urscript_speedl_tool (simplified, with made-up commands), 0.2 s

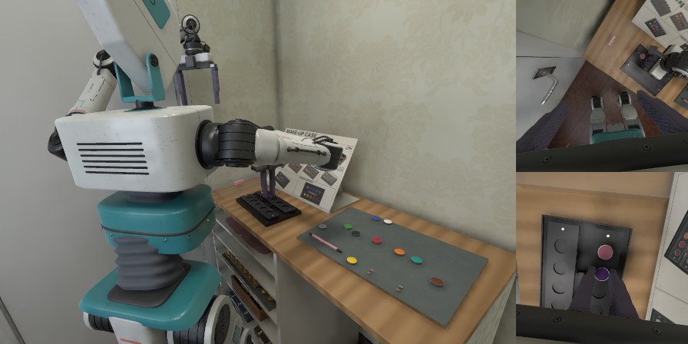R 17 441 963, 0 100 0, 87 0 50, 25. L -227 44 997, 0 100 0, 97 0 -25, 128. Base. Camera 480, -2 33 94, 100 7 0

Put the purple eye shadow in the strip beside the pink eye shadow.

right: speedl(in_tool([0.000, 0.000, 0.000, 0.00, 0.00, 0.00]), a=5)
right: rq_move(176)
left: speedl(in_tool([0.000, 0.000, 0.000, 0.00, 0.00, 0.00]), a=5)
left: rq_move(0)
set_base([0.000, 0.000, 0.00])
